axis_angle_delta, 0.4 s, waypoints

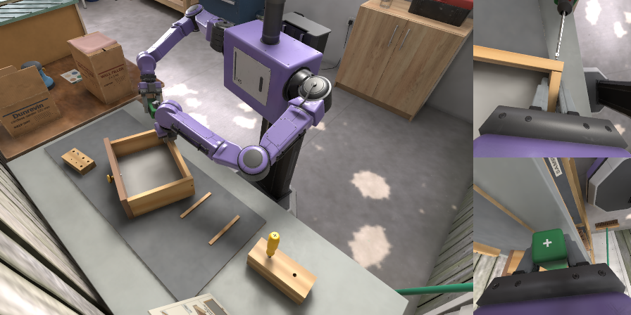R 385 -358 814, 28 53 -80, -96 18 -21, 46. L 424 -130 836, -8 -42 -90, -98 19 0, 19. Base. Camera 734 663 1624, -44 -52 -74, -79 61 4

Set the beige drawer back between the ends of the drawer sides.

right position: 0.0 0.9 0.0; rotation: 0.98 0.22 0.01 0.6; gripper: 3.6
left position: -0.1 -0.2 0.0; rotation: 0.13 -0.99 -0.02 0.2; gripper: 0.0
